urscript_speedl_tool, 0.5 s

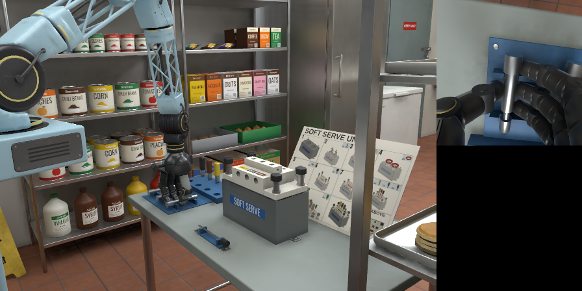R -157 499 1281, 0 100 0, -63 1 78, 12, tips 0 -18 174, 30 21 177, 0 18 176, -30 16 176. Base. Camera 527, -1 23 97, 100 3 0

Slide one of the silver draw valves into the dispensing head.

speedl(in_tool([0.020, -0.152, -0.085, -0.01, -0.02, 0.02]), a=5)
rq_move(255)
set_thumb([0.000, 0.003, -0.001])
set_index([0.000, -0.005, -0.002])
set_middle([0.000, -0.005, 0.000])
set_ring([0.000, -0.003, 0.000])
set_base([0.000, 0.000, 0.000])
